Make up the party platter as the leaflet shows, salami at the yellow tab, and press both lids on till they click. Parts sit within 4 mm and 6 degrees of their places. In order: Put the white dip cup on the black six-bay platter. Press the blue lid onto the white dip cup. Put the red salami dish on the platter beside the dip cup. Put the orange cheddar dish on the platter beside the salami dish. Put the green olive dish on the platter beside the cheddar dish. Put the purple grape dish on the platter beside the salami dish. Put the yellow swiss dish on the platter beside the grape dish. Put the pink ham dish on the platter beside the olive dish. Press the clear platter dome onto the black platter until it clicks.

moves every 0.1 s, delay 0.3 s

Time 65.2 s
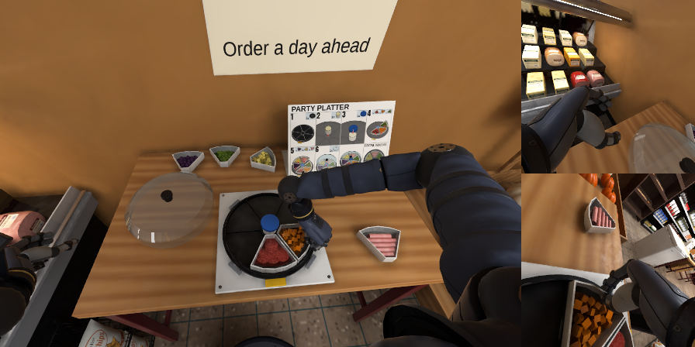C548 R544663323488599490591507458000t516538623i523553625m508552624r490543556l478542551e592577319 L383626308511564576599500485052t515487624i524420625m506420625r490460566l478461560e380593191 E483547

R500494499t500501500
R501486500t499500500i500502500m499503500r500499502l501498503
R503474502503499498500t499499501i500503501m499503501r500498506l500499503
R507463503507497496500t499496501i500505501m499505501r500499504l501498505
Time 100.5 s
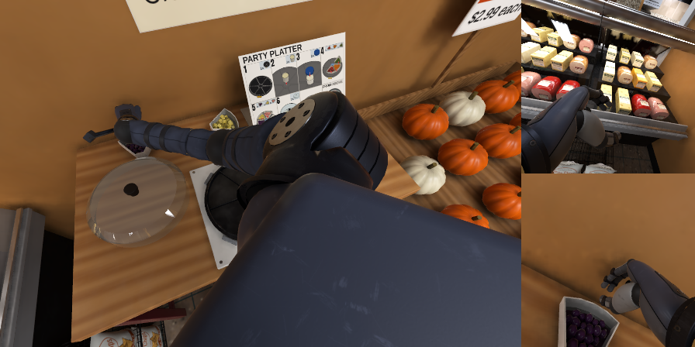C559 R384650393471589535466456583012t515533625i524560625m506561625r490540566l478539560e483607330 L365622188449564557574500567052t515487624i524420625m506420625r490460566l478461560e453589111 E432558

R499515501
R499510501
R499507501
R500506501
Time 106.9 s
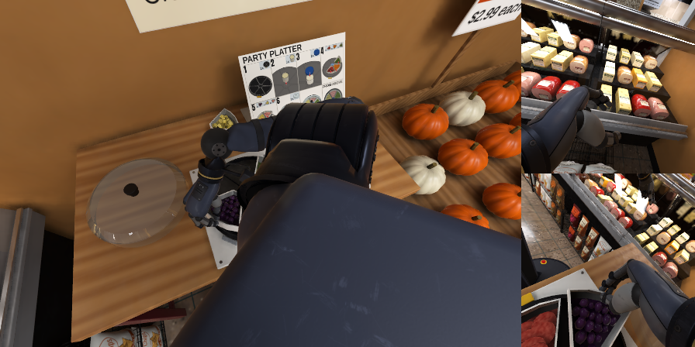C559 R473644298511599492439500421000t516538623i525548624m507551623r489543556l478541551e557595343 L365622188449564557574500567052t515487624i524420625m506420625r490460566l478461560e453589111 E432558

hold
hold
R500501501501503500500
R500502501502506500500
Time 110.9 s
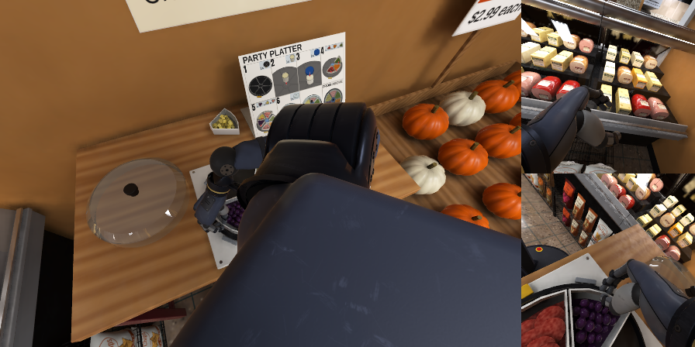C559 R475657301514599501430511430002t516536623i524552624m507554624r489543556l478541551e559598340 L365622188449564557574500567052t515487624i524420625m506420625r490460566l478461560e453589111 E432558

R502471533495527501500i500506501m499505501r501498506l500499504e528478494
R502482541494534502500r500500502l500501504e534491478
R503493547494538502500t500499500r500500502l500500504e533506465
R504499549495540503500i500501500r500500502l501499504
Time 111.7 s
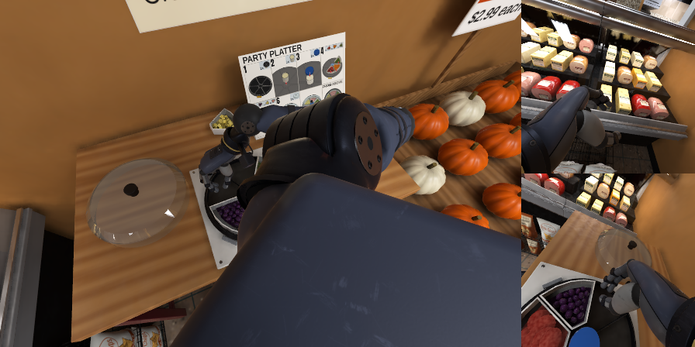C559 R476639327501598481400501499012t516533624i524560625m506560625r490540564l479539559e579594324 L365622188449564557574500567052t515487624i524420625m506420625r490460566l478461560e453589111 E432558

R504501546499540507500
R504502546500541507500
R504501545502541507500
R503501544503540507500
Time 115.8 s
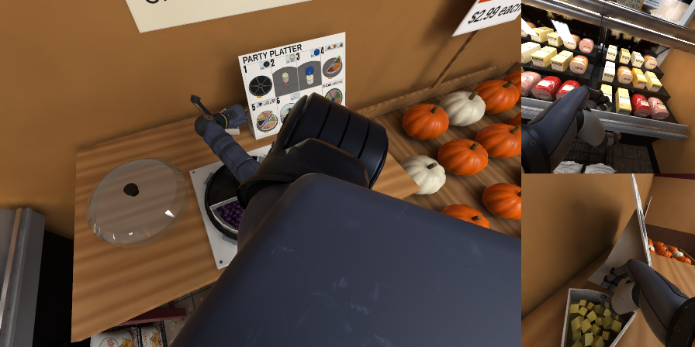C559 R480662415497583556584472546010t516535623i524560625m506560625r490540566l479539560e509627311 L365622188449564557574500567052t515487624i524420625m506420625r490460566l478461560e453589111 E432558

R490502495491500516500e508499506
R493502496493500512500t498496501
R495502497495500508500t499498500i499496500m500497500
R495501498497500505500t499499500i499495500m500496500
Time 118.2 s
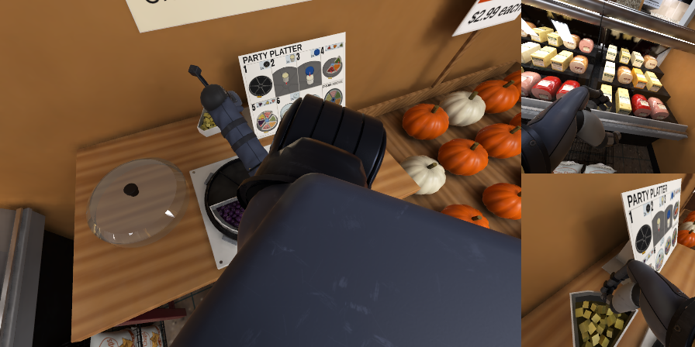C559 R470640397456586524559507580000t514538623i521549625m507551623r490541558l479540552e526630307 L365622188449564557574500567052t515487624i524420625m506420625r490460566l478461560e453589111 E432558

R494500467501466501500e544489500
R494500467500466501500e542486505
R494500467500467501500e538482510
R494500468501467501500e535480513
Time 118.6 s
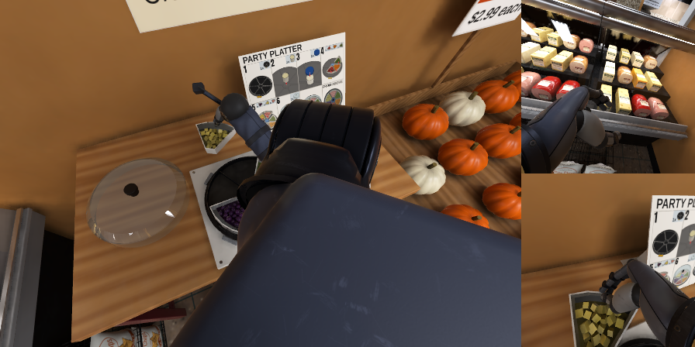C559 R467639381450587502512505599000t514538623i523549624m507551623r490542556l478541551e545627304 L365622188449564557574500567052t515487624i524420625m506420625r490460566l478461560e453589111 E432558

R493500468501466501500e529479517
R493500467500466501500
R493500467500466501500
R493500467500466502500
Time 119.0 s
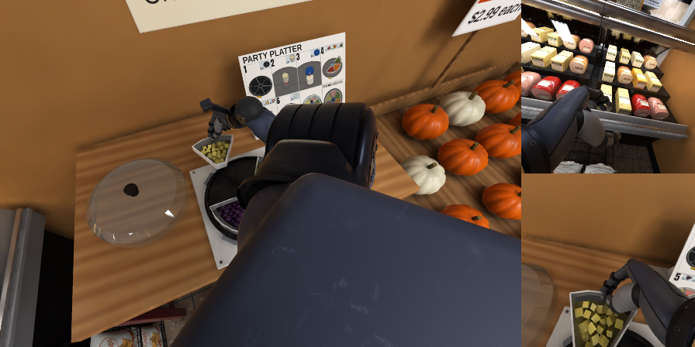C559 R464639366455587479462503592000t514539623i522549624m507551624r490542556l478542551e560619309 L365622188449564557574500567052t515487624i524420625m506420625r490460566l478461560e453589111 E432558

R492503467500467502500
R492507467500468501500
R492510470499469501500e490494520
R493512474499473501500m498485491r500501500
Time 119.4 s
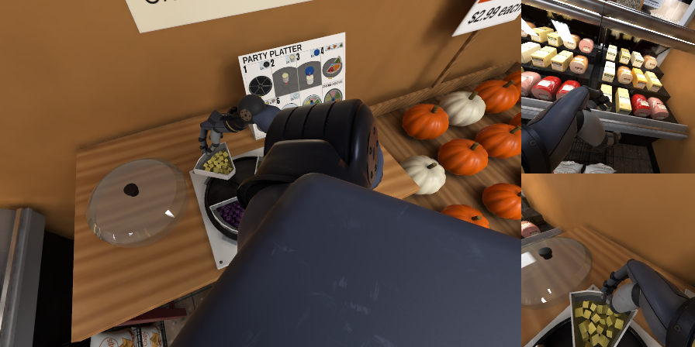C559 R461640350471587460421501561000t514539623i522549624m507551623r490542556l478542551e565610319 L365622188449564557574500567052t515487624i524420625m506420625r490460566l478461560e453589111 E432558

R495508481500481501500
R498503489500488500500
R499500495
R500499498499499500500
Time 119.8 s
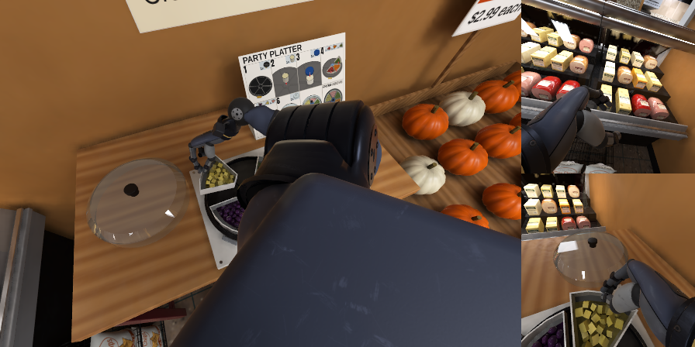C559 R459644336489587451402500522000t514539623i522549624m506551623r490543556l478542551e561609326 L365622188449564557574500567052t515487624i524420625m506420625r490460566l478461560e453589111 E432558

R500499500
hold
hold
R500500500
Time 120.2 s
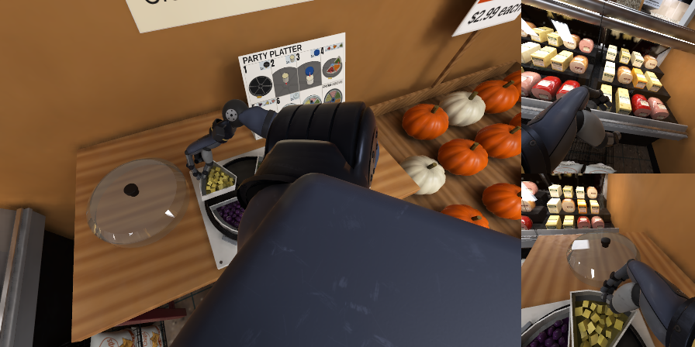C559 R459644334492586450401500514000t514539623i522549624m506551623r490543556l478542551e560609328 L365622188449564557574500567052t515487624i524420625m506420625r490460566l478461560e453589111 E432558

R500501500500501499500
R500504500500504496500
R501509500500504497500
R504516500501503502500
R507519500501501504500
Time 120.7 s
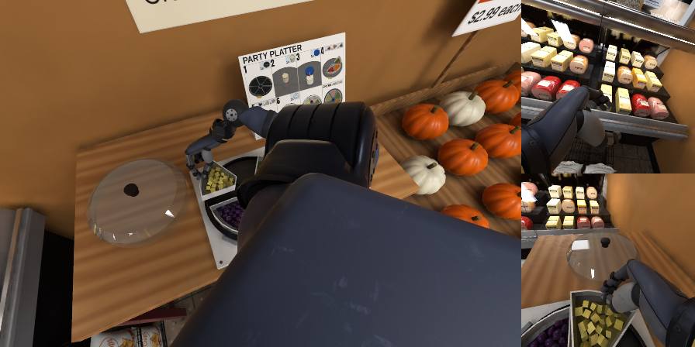C559 R459645334493586450401501516000t514539623i522549624m506551623r490543556l478542551e560609328 L365622188449564557574500567052t515487624i524420625m506420625r490460566l478461560e453589111 E432558

R510517499501500504500
R510512499500500504500
R508506499
R505503499500500499500
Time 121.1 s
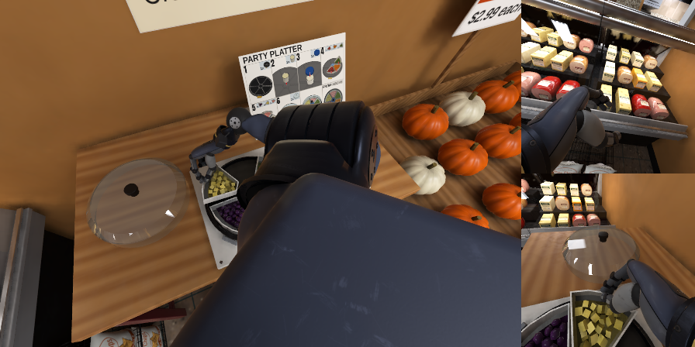C559 R460652334489587451402499519000t514539623i522549624m506551623r490543556l478542551e563611322 L365622188449564557574500567052t515487624i524420625m506420625r490460566l478461560e453589111 E432558

R501504500500500496500
R497505501499500494500
R495505501499500494500
R495505501499500494500
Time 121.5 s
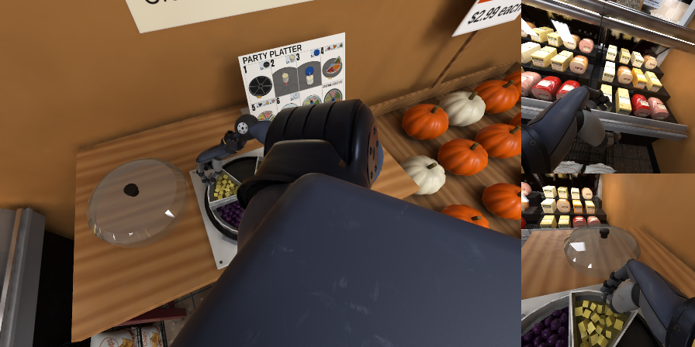C559 R463655334488586451402497519000t514539623i522549624m506551623r490543556l478542551e564611321 L365622188449564557574500567052t515487624i524420625m506420625r490460566l478461560e453589111 E432558

R496505500499500493500
R498505500500500494500
R500505500500500495500
R500503500500500496500
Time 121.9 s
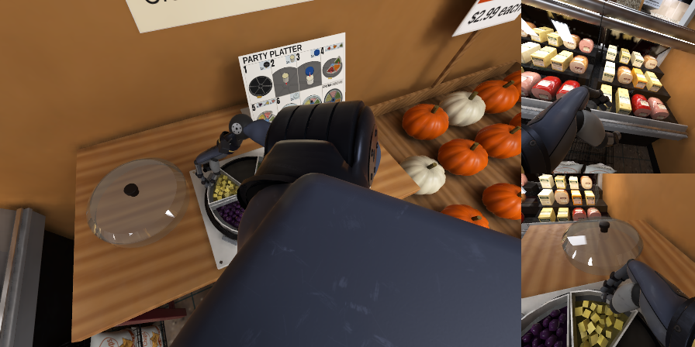C559 R462658334496586449402506519000t514539623i522550624m506551623r490543556l478542551e560611325 L365622188449564557574500567052t515487624i524420625m506420625r490460566l478461560e453589111 E432558

R500501500
hold
hold
Rt505531484i498486493
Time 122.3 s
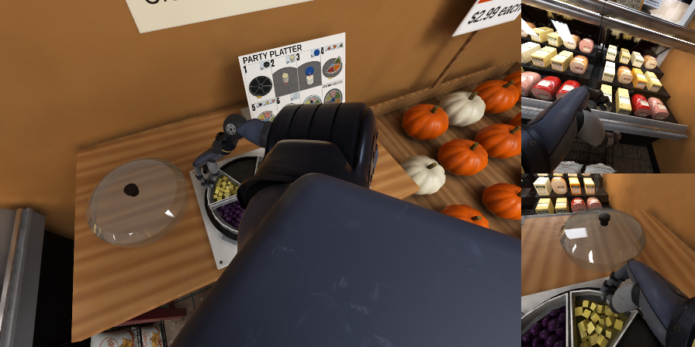C559 R462659334502586449403513519000t514539623i522550624m506551623r490543556l478542551e558610327 L365622188449564557574500567052t515487624i524420625m506420625r490460566l478461560e453589111 E432558

hold
hold
R500499500i499484492
hold
hold
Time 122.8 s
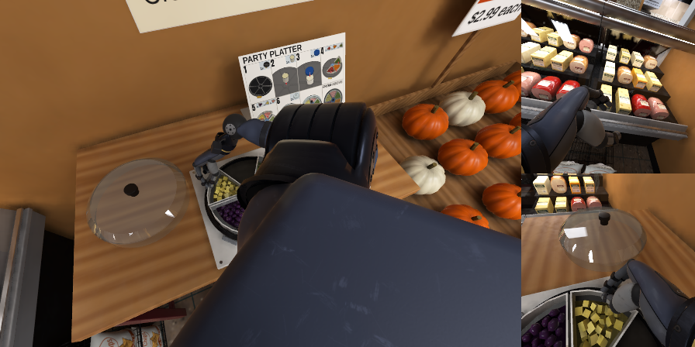C559 R462659334502586449403513519000t514539623i520550624m506551623r490543556l478542551e559610327 L365622188449564557574500567052t515487624i524420625m506420625r490460566l478461560e453589111 E432558

R500499500t504524490i498489495m499488493
Rt501509497i499496499m500496498
R500499499t499499500i499501500m500501500
R500499499t499498500i499502500m499502500
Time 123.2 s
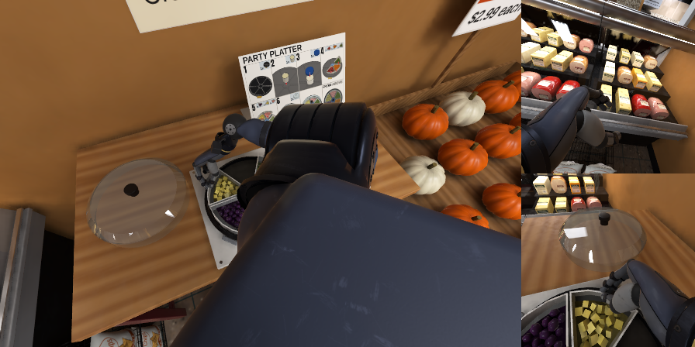C559 R462659334502586449403513519000t514539623i523549624m507551623r490543556l478542551e559610327 L365622188449564557574500567052t515487624i524420625m506420625r490460566l478461560e453589111 E432558

Ri499502500m500502500
hold
Rm499501500
R500499500
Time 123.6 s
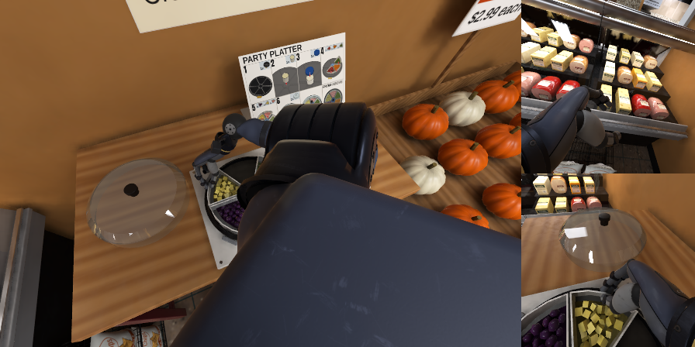C559 R462659334502586449403513519001t514536623i522552625m507553624r490543556l478542551e559610327 L365622188449564557574500567052t515487624i524420625m506420625r490460566l478461560e453589111 E432558

R500494500
R501487500
R506475501500502500500i500502500m500501500
R513465502499503500500t501498500i501507500m500505501r500500503l500499501
R526465505499506500500i501507500r500499504l501498505
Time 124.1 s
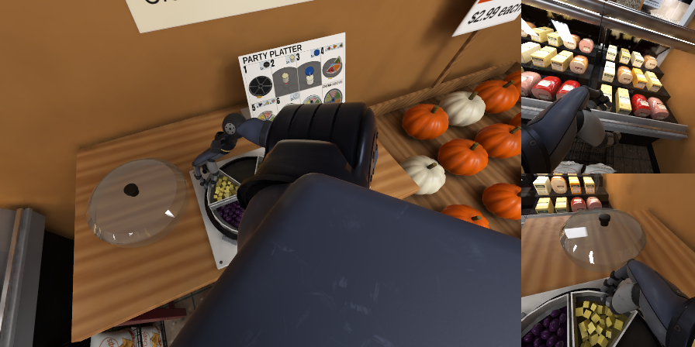C559 R462657334502586450403513519002t514536623i522552625m506554624r490543556l478542551e559609327 L365622188449564557574500567052t515487624i524420625m506420625r490460566l478461560e453589111 E432558

R539471507500509500500t501498501m500504501r500496505l500498504
R549482508500512501500i501503501r500498505l501498504e541489464
R555492510499514501500r500500504l501498503e539492453
R558498510499514500500m500501500r500501503e535490449
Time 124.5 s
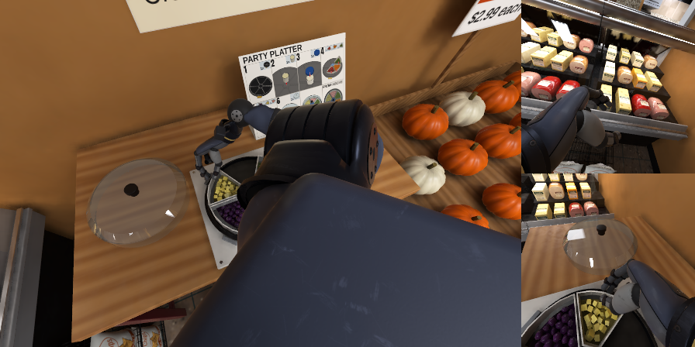C559 R470643336498586449404513527009t515534623i523558625m506559625r490542559l478540554e571602324 L365622188449564557574500567052t515487624i524420625m506420625r490460566l478461560e453589111 E432558

R559500510500514500500r500500502l500500502e526494445
R559501511500514500500r500500502e513505441
R559501511500514500500e502510443
R558501510500514500500r500500501l500501501e495511450
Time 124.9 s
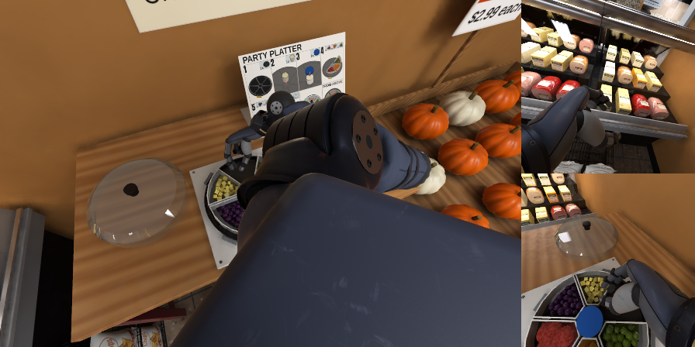C559 R493639340486586451412512546012t515533624i523561626m506560625r490541564l479538557e586599302 L365622188449564557574500567052t515487624i524420625m506420625r490460566l478461560e453589111 E432558

R558502510500514500500e495506460
R558502509499514500500e500498469
R559502509500514500500
R559502510500514500500
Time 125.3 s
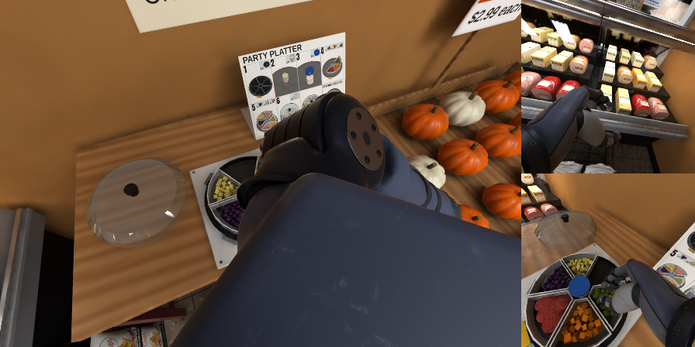C559 R519639345475586456424511564012t515533624i523561626m506560625r490541566l478539559e585603280 L365622188449564557574500567052t515487624i524420625m506420625r490460566l478461560e453589111 E432558

R558501510500514500500
R557501510500514500500e496503491
R557501510500514500500e494506495
R557507509500514500500
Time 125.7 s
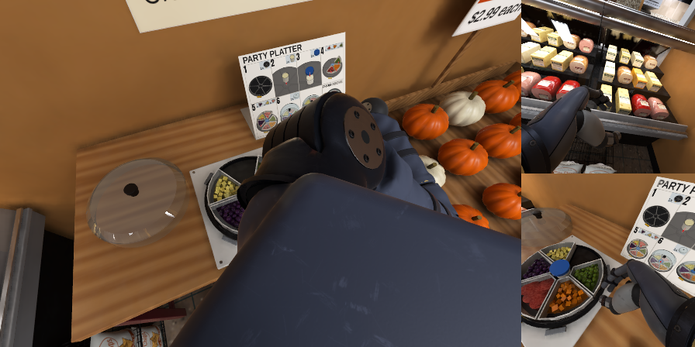C559 R544639349465586462439510579012t515533624i523561626m506560625r490541566l478539559e587599271 L365622188449564557574500567052t515487624i524420625m506420625r490460566l478461560e453589111 E432558

R556513509501514499500
R549519508501512499500
R540524507500510500500
R526522505500506500500
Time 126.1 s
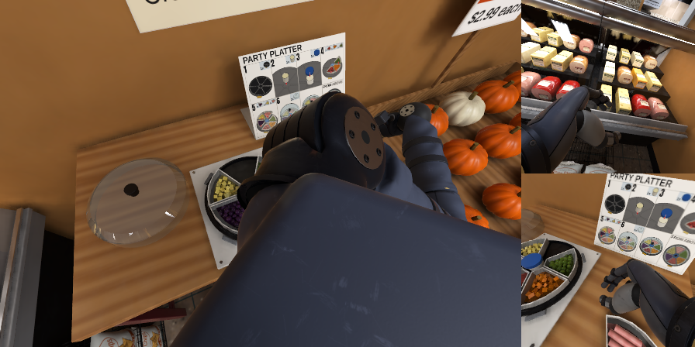C559 R570642353458586471458510590012t515533624i523560626m506560625r490541566l478539559e586600270 L365622188449564557574500567052t515487624i524420625m506420625r490460566l478461560e453589111 E432558

R513514503500503499500
R505507501
hold
hold
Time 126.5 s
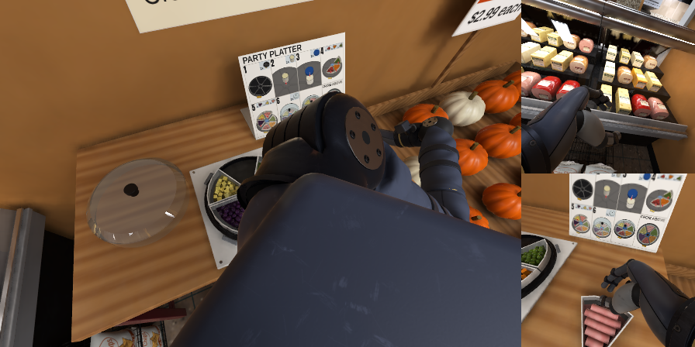C559 R585650356454586477470509595012t515533624i523560626m506560625r490541566l478539559e586601273 L365622188449564557574500567052t515487624i524420625m506420625r490460566l478461560e453589111 E432558

hold
R500504501
R500508502
R499514502501500500500
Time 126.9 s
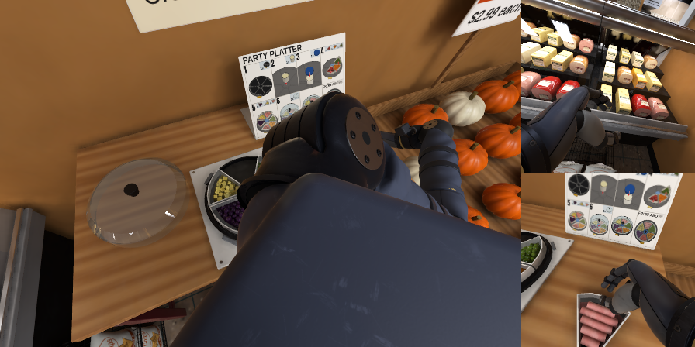C559 R585651356454586477470509595012t515533624i523560626m506560625r490541566l478539559e586601273 L365622188449564557574500567052t515487624i524420625m506420625r490460566l478461560e453589111 E432558

R499519503
R499516502
R499511502
R500508502
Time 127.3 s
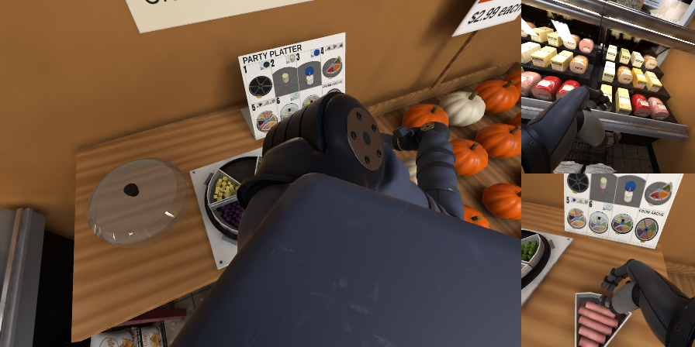C559 R585656357454586478470509595012t515533624i523560626m506560625r490541566l478539559e584603275 L365622188449564557574500567052t515487624i524420625m506420625r490460566l478461560e453589111 E432558

R500506502
R500504501
R499503502
R499503502
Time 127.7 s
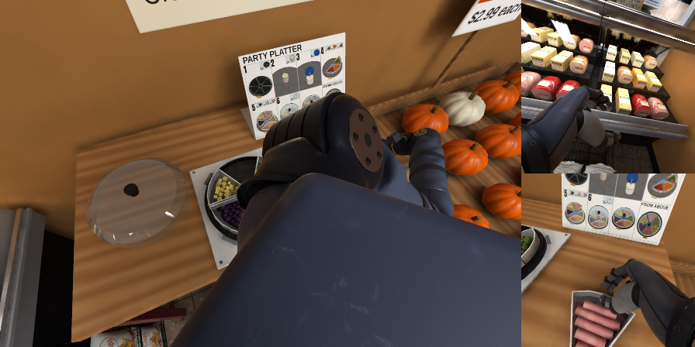C559 R585661358454586478470509595012t515533624i523560626m506560625r490541566l478539559e583605277 L365622188449564557574500567052t515487624i524420625m506420625r490460566l478461560e453589111 E432558

R500503501i500495500m500497501
R500502497i500494500m500496501
R500501495i500494500m500495500
R501501496i500493499m500494499
